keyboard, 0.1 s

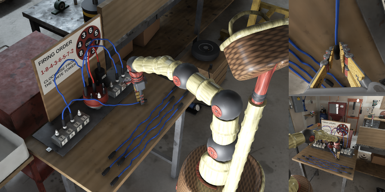R -23 1413 1400, 11 99 5, -37 -1 93, 16. Base. Camera 1440, 0 70 71, 100 0 0

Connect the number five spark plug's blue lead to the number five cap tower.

> a6 r14 s1 k2 e1 j4 x16
